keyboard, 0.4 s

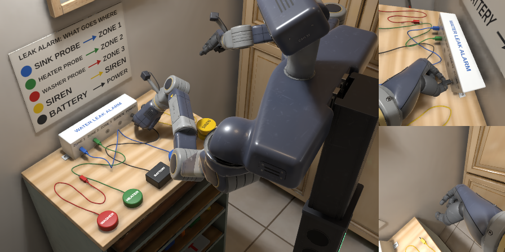R 37 847 1350, -66 72 20, 29 0 96, 12, tips 15 27 124, 15 66 125, 6 44 74, -10 40 66, -22 39 60. L -210 1033 1194, -35 69 63, 60 -35 72, 2, tips 14 -34 125, 16 -56 127, 6 -45 63, -10 -43 56, -22 -42 51. Base. Camera 1072, -1 67 74, 100 2 0

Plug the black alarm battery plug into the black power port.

L> x2 thumb 2 -8 -4 index 1 9 -6
